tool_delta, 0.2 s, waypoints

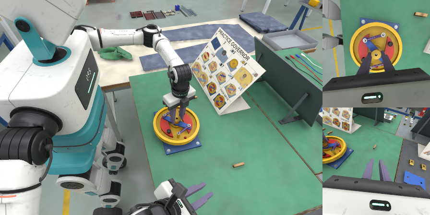R 134 579 151, 67 60 43, 54 0 -84, 21. L 71 646 482, 0 100 0, 85 0 53, 37. Base. Camera 735, 0 76 65, 100 0 0

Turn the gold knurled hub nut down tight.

R500500500 L503500500500501501510 B500500500
